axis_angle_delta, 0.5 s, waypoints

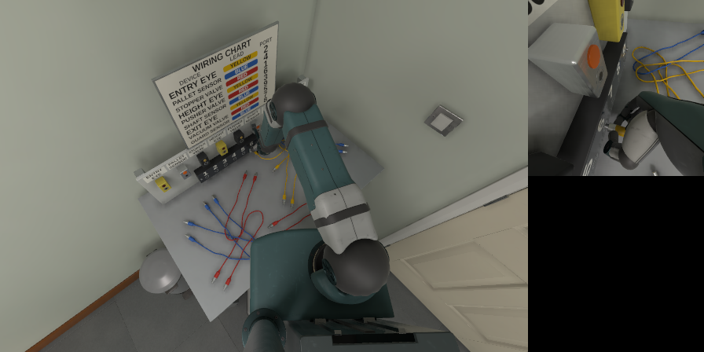R 619 211 44, 19 69 -70, 43 -70 -57, 3, tips 18 33 106, 19 57 107, 7 45 63. Camera 5 172 941, 47 -1 -88, -2 -100 0

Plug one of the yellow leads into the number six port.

position: -0.8 -0.6 0.0; rotation: -0.11 0.69 -0.71 0.7; gripper: 0.0; thumb: 0.1 0.3 -0.1; index: 0.1 -0.5 -0.2; middle: 0.0 0.0 -0.1
